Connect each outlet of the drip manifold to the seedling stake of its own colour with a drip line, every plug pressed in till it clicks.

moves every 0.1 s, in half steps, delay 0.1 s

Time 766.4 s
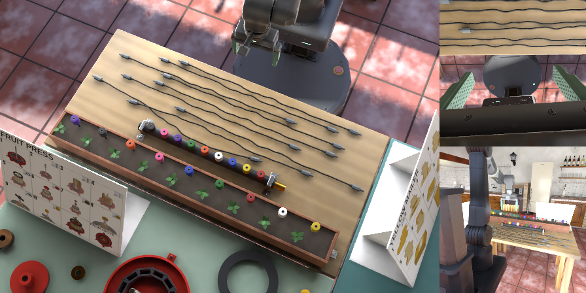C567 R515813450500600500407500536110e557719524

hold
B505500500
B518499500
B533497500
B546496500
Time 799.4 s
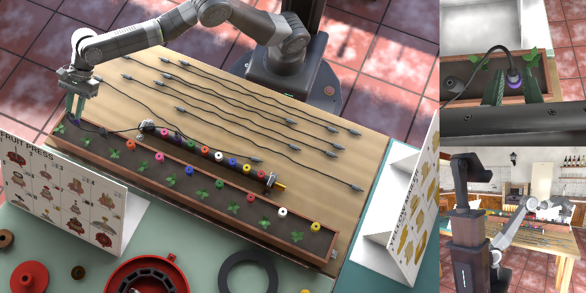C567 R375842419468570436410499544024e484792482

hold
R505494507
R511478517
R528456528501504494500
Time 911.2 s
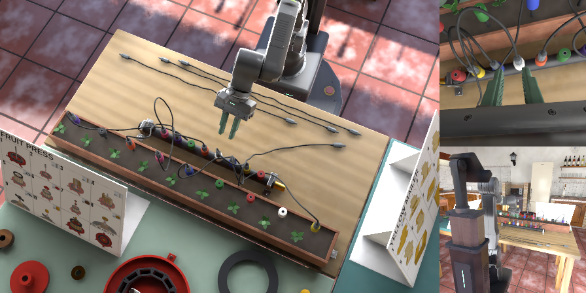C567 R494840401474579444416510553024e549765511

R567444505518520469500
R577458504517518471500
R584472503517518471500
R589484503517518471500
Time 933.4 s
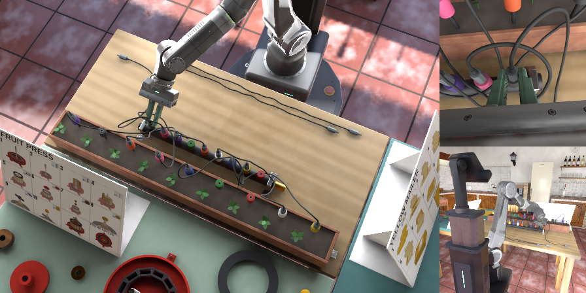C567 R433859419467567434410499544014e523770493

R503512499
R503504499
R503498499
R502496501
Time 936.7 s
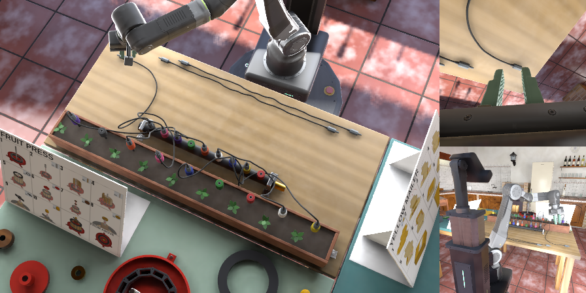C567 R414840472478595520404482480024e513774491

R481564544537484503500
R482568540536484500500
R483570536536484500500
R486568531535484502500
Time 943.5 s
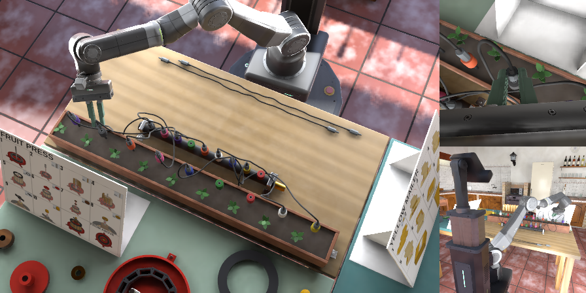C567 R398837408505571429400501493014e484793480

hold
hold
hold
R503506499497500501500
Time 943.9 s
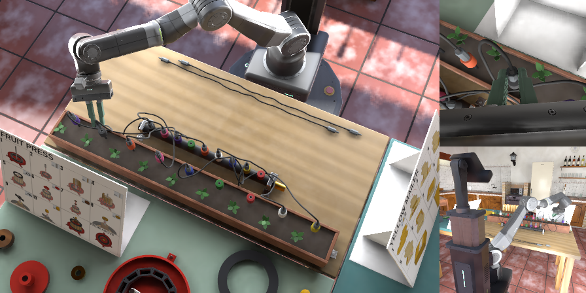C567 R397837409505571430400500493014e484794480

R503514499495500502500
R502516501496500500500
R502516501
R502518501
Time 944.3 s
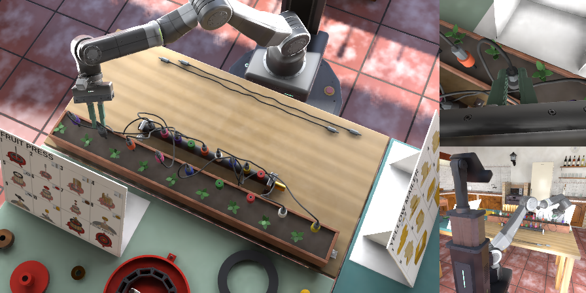C567 R397840408505569428400500493014e484793480

R504524502
R502530501500500500500
R502534501
R502530501
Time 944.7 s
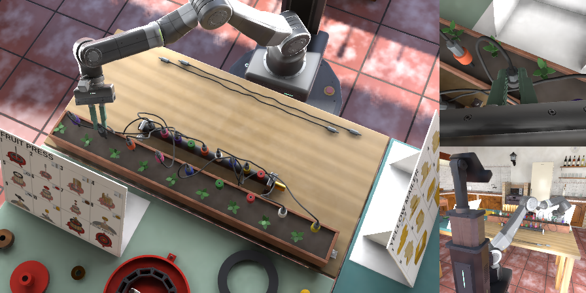C567 R398844408505568426400500493014e483793481

hold
R502518501
R502506501
R502496501
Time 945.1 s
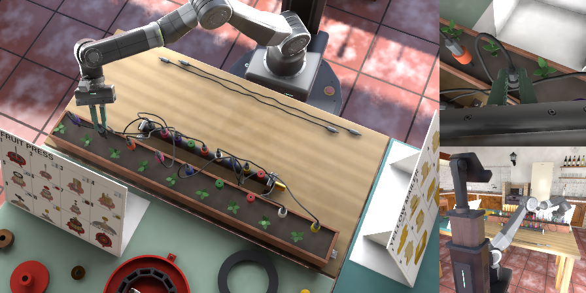C567 R398845408505568427400500493014e483793481

R502488501
hold
hold
R502488501499500502510
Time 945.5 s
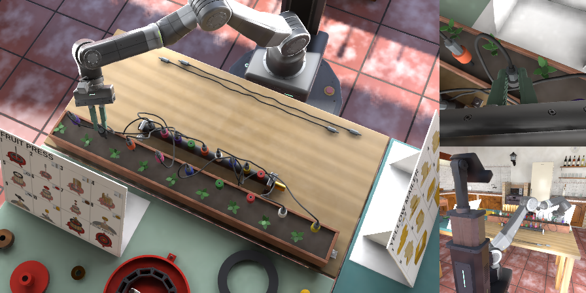C567 R397845408506569428400501493014e483794480

hold
hold
hold
hold
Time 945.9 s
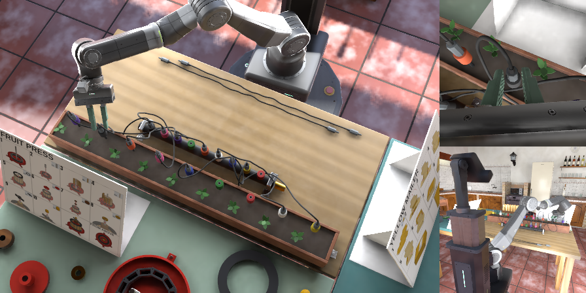C567 R397843408505569428400500493024e483794480

R502502501
R503498504
R503488513
R502476522
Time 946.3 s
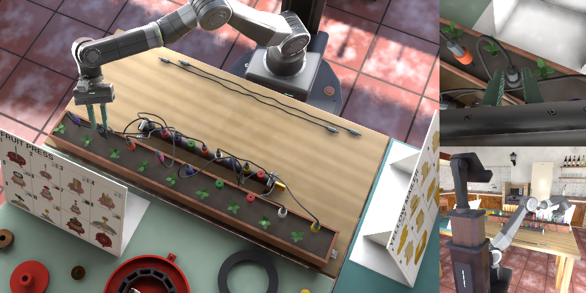C567 R397843409506569428400500493024e483794480

R502460535508496506500
R505446547516490513500
R516444556523486516500
R528452559528484516500
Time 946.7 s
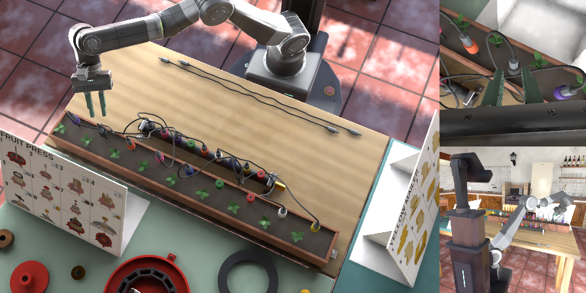C567 R398834417504575434401495488024e485791483

R538462562529484517500
R543476565528484519500
R549486566527484518500
R551492567527484518500
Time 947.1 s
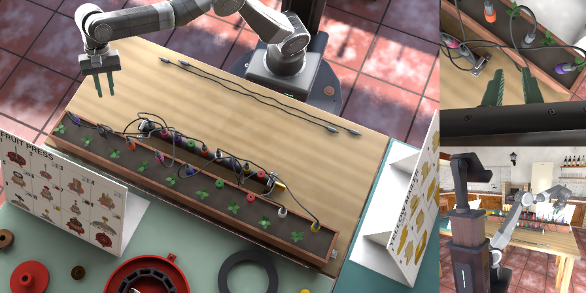C567 R405827431500587451405485474024e493785485

R548498568529484517500
R546502567529484517500
R546506567528484519500
R548510568528484519500
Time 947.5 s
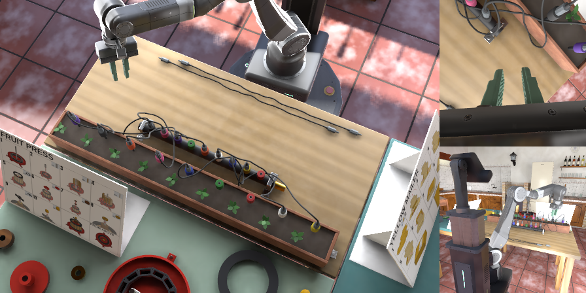C567 R417828447491595471412479457024e511774492

R549516566529484517500
R546520564529484517500
R545526561528484519500
R546532560528484519500
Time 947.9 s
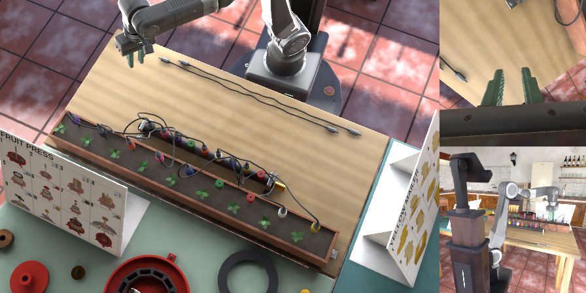C567 R425831459481598488420478444024e521770496

R542538558528486519500
R539544554529486517500
R537548551528484516500
R533554549527484518500
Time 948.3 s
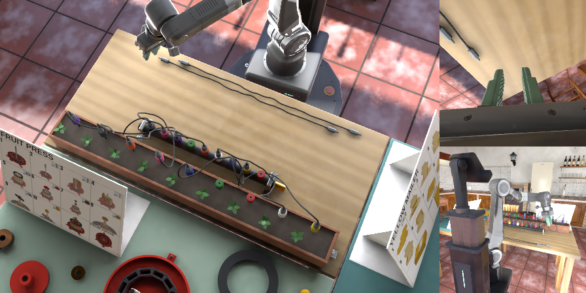C567 R434842473467594507432481430024e537766504

R532558546528484519500
R529562544528484519500
R523564539528486519500
R517568536527486518500
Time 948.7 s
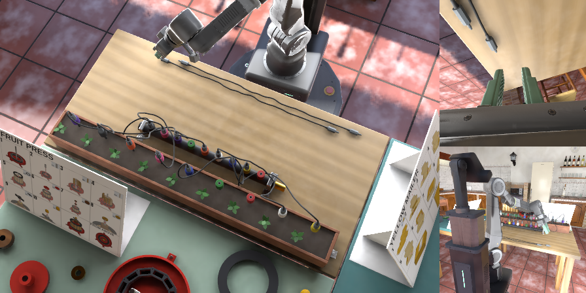C567 R440855482452585521443488419024e542766507

R512564529528484516500
R507556522528484516500
R503540513523486516500
R499524506516490513500
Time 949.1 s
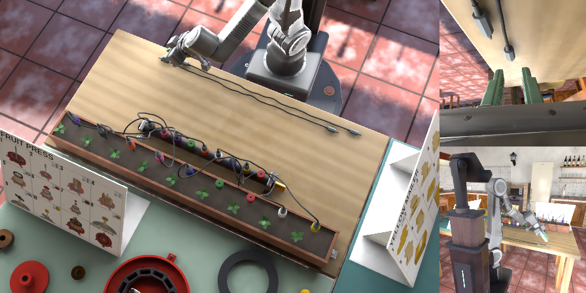C567 R442866487441575530452497412024e539766505

R499510502508494506500
hold
hold
R494514503
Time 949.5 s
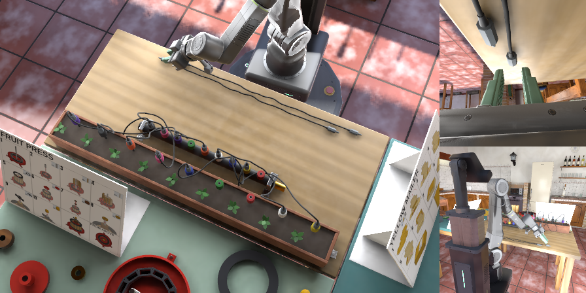C567 R442869487437571531456500410024e537766503

R486528506
R488532505
R494524503
R497514501
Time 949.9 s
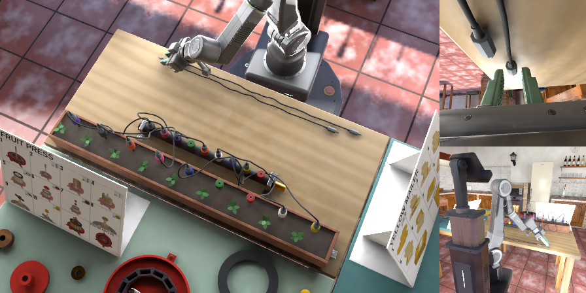C567 R439875488437571531456500410024e531768500

R500506500
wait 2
R500498500500500500476
R500500500
hold
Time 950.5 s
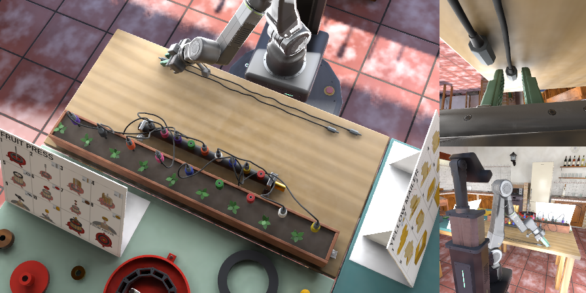C567 R439875488437571531456500410024e530768499

hold
hold
hold
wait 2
R501482498493506496500
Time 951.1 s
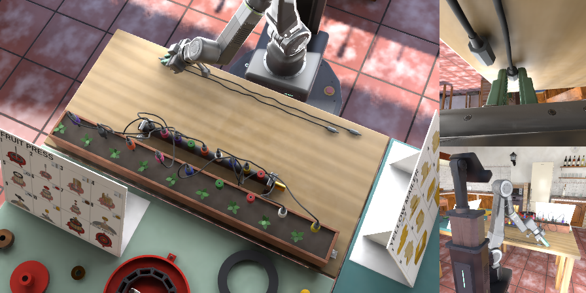C567 R439876488437571531456500410014e530768499

R503462495485512494500
R506436488477518493500
R509418478472522492500
R511412465469522491500
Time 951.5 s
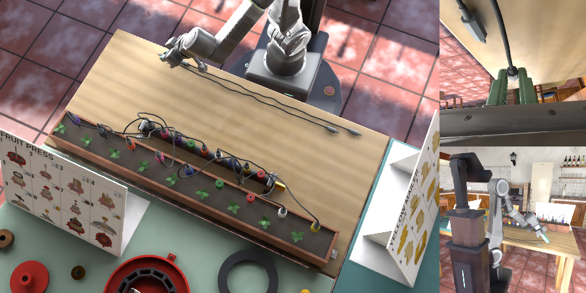C567 R440866486443577528447490416014e536766503

R514414460470522489500
R515416454470522489500
R517418450470522489500
R517422446470522489500
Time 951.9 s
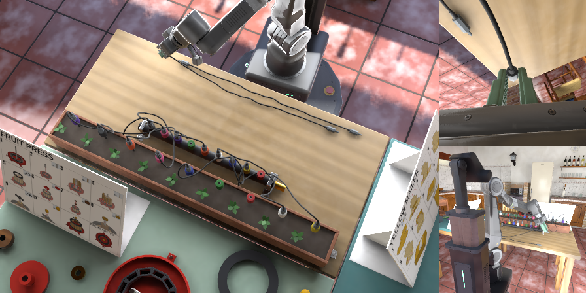C567 R442847477453586517432477430014e545765509

R516424443470524489500
R519430438470524489500
R522436431470522489500
R522444426469522491500
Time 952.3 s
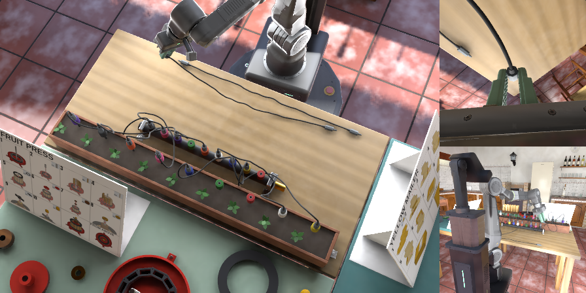C567 R447830462463593502418469451014e546765509

R523452420469522491500
R525460416470522489500
R527468413470522489500
R526478410469522491500
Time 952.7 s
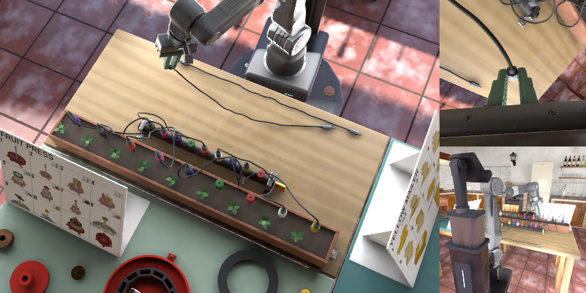C567 R452821447469594489410467471014e545765508

R527488408469522491500
R527498408469522491500
R527508408467522490500
R528522411468522488500
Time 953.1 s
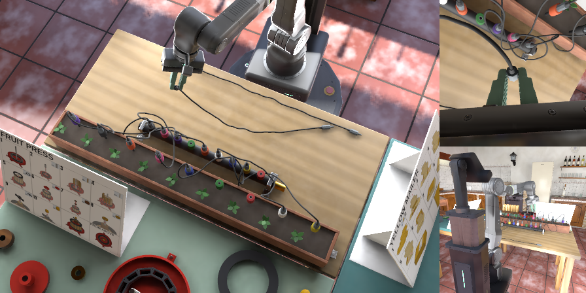C567 R458820427472592473405470494015e543766505

R526536414470522489500
R522552426469522491500
R521566439469522491500
R514580455469522491500
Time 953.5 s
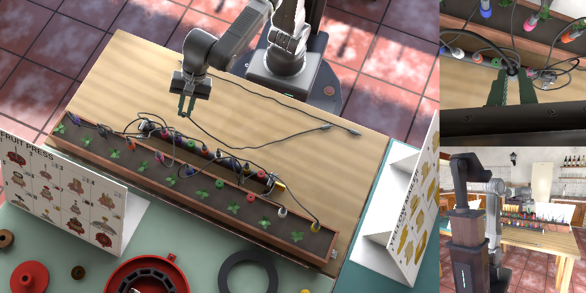C567 R463829409474586457404479516015e542766501

R509588469469522491500
R506586483469522491500
R504574493471522492500
R502552501475518492500
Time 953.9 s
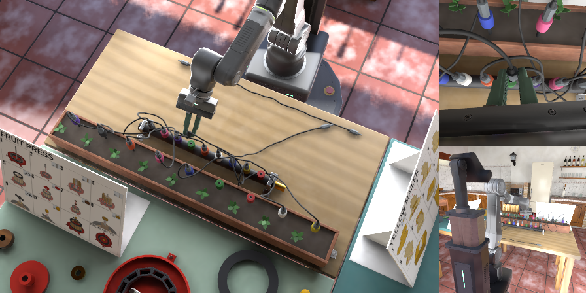C567 R465847403472577442407492535015e541766499

R501532503480514494500
R501514503490508497500
hold
hold
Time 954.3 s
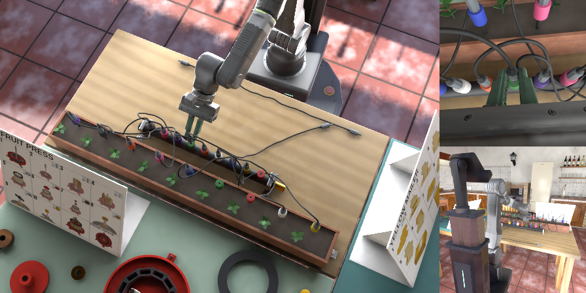C567 R465853403469571436410500544015e540767498

hold
R502510501499500502500
R502518501497500501500
R502520501
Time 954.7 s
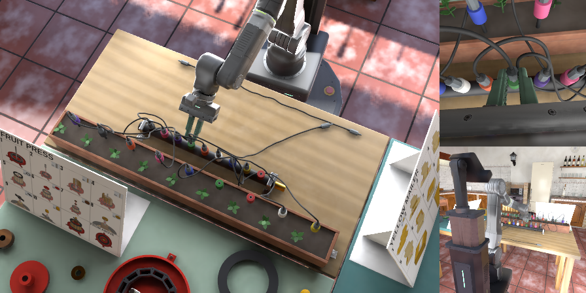C567 R465854403469570436410500544015e540767498

R500514500
R500512500
R502514501
R502516501
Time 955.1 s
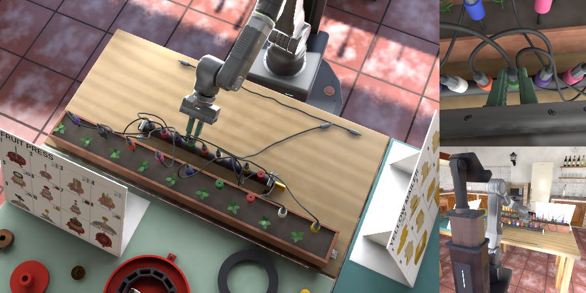C567 R465857403468569435410500544015e539767497

R502516501
hold
hold
R502526501
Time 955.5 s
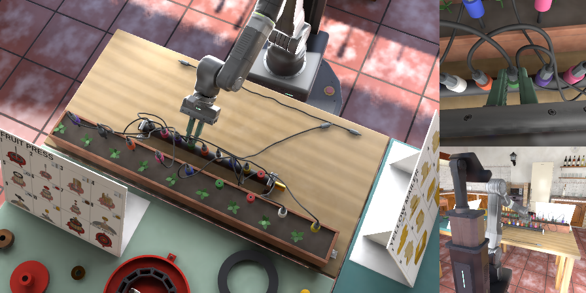C567 R465857403468569435410500544014e539767496

R502540501
R502540501
R502532501
R502526501
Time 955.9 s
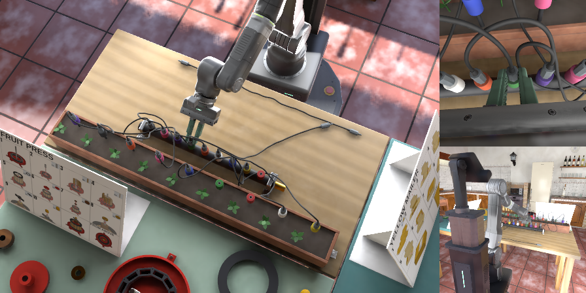C567 R465859403467567433410500544015e538767496

R502518501
R502508501
R502502501
R502500501
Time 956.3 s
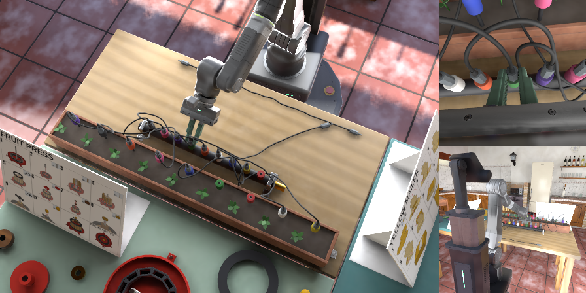C567 R465859403468569435410500544014e539767496

hold
hold
R502498501
R502496501
hold
